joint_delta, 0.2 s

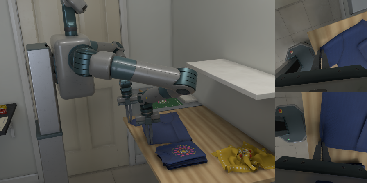R joints 79 30 -125 128 -128 68 35, 395 -140 14, 6 -1 -100, 96 -27 6, 4. L joints 79 40 -126 130 50 -65 -2, 391 192 14, 6 -2 -100, 96 -27 6, 5. Torso joints 779. Base. Camera -137 -1486 764, 32 90 -30, 94 -35 -5

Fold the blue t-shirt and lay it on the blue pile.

R498500499497502497497502 L498500499497500501499495 B500500500
